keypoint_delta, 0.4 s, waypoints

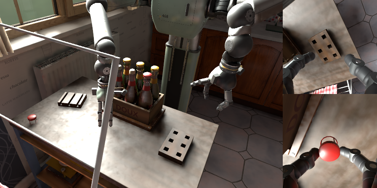R -135 634 748, 0 100 -4, 7 -4 -100, 32, tips 0 -26 145, 23 87 141, 0 23 146, -23 89 140. L 291 450 615, -5 99 10, 46 11 -88, 51, tips 0 35 145, 23 -101 131, 0 -33 147, -23 -103 129. Base. Camera 702, 3 57 82, 100 -5 0

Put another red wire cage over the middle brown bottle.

R517409504501500488499501517t500509498i500493504m500486496r500498501 L500500500503500497499499505t500500500i500499499m500500500r500500500 B500500500
